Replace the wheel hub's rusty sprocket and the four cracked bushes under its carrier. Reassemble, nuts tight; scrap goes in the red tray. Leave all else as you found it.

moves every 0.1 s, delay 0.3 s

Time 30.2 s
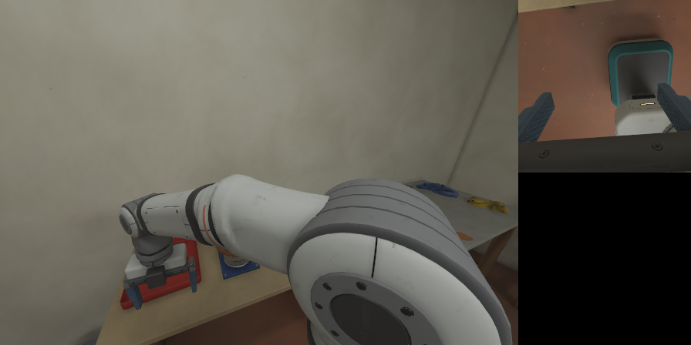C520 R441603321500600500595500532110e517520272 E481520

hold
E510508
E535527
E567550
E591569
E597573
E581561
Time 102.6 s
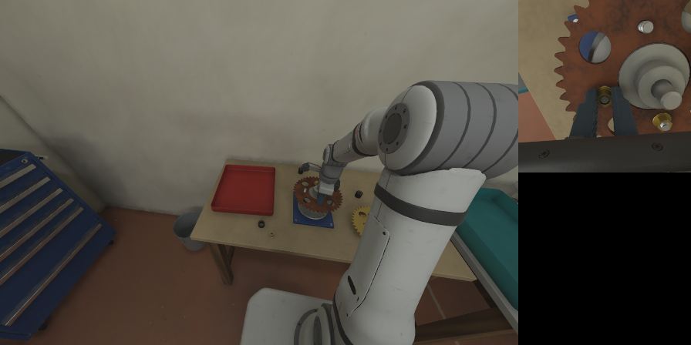C541 R559637362500600500534500594014e546518293 E510542

R500500500500440500500
R500500500500444500500
R500500500500464500500
hold
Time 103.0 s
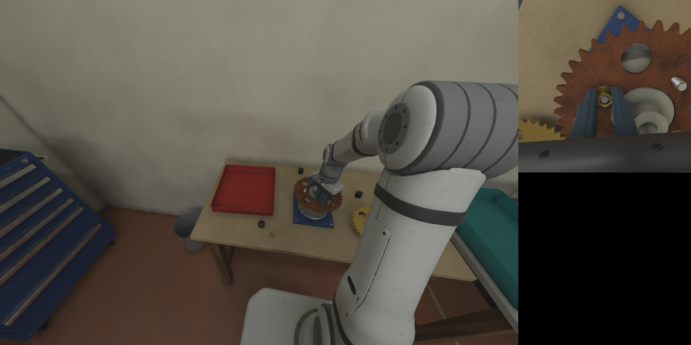C541 R559637362500600500448500585014e546518292 E510542

R500500500500498500500
hold
R500500500500500500510
hold
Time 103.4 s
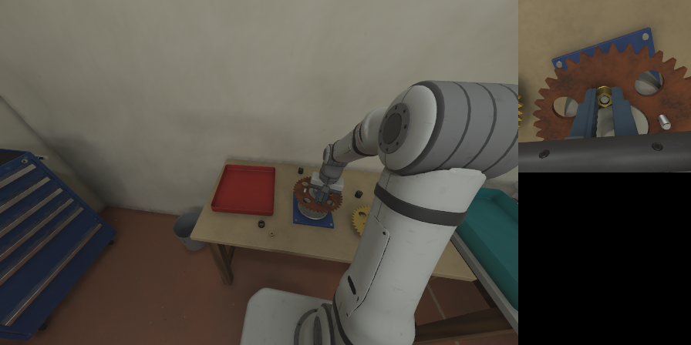C541 R559637362500600500407500536014e546518292 E510542

R500500500500501500500
R500500500500503500500
R500500500500507500500
R500500500500518500500
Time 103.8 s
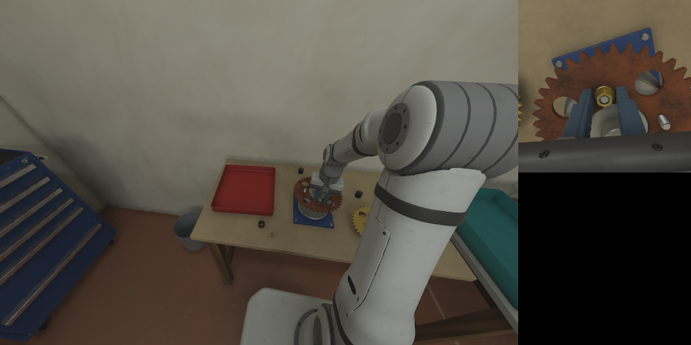C541 R559637362500600500407500536024e546518292 E510542

R500500500500530500500
R500500500500544500500
R500500500500554500500
R500500500500559500500
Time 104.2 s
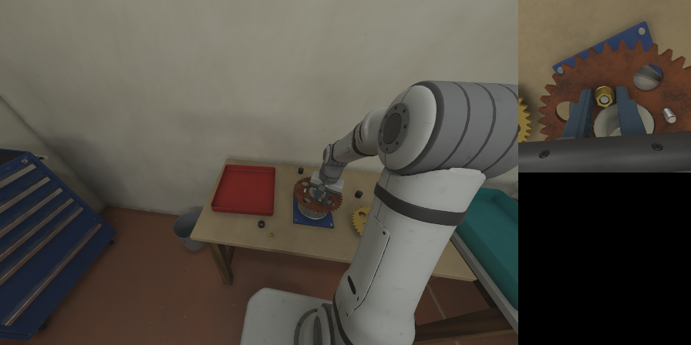C541 R559637362500600500412500548024e546518292 E510542

R500500499500561500500
R500500499500561500500
R500499500500560500500
R500499500500560500500
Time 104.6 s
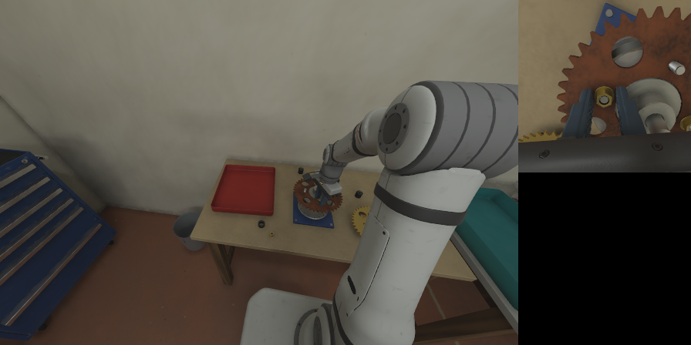C541 R559637362500600500479500598024e546518293 E510542

R500500500500561500500
R500500500500561500500
R500500500500561500500
R500500500500560500500
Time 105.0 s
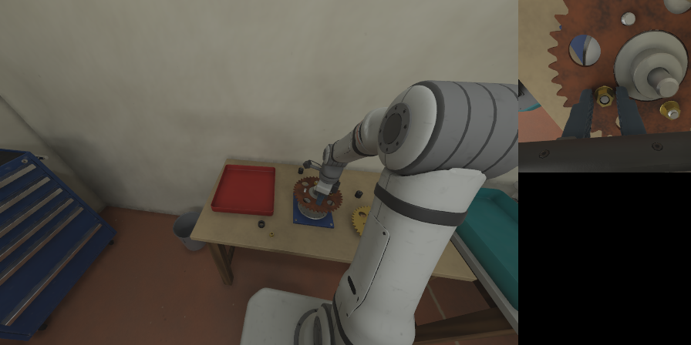C541 R559637362500600500563500577024e546518292 E510542

R500500500500560500500
R500500500501561500500
R500500500501561500500
R500499500500561501500
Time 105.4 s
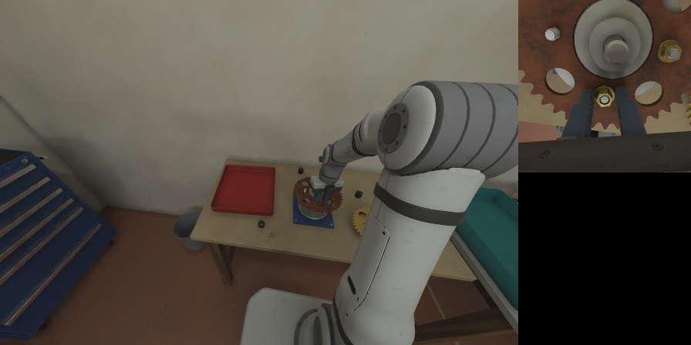C541 R559637362500600500599500510024e546518293 E510542

R500499500500560501500
R500500500500560500500
R500500499500561500500
R500500500500561500500
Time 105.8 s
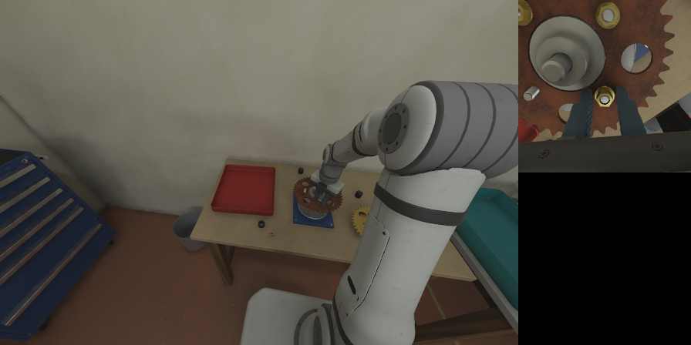C541 R559637362500600500561500421024e546518292 E510542

R500500500501561500500
R500500500501560500500
R500499500500556501500
R500499500500536501500
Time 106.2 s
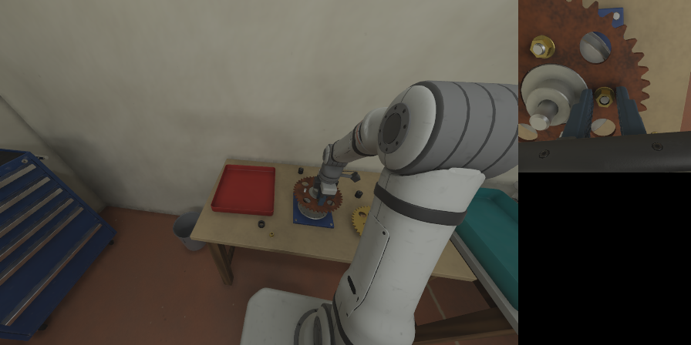C541 R559637362500600500477500403024e546518293 E510542

R500500500500514500500
hold
hold
R500500500500499500476
